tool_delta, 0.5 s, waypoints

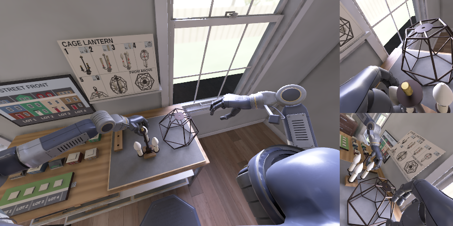R 222 393 349, -32 94 14, -86 -35 37, 36, tips 15 21 124, 23 72 125, 6 72 125, -10 40 66, -21 39 59. L -145 526 349, 23 97 -6, -38 4 -93, 27, tips 16 -27 124, 23 -70 125, 6 -70 125, -10 -43 56, -22 -42 51. Base. Camera 706, 0 74 68, 100 0 0

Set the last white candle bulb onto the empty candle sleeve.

R500500500500500500499t500500500i500500500m500500500r500500500l500500499 L500497502477499582485t502479493i498513497m500508498r500500500l501501500 B500500500
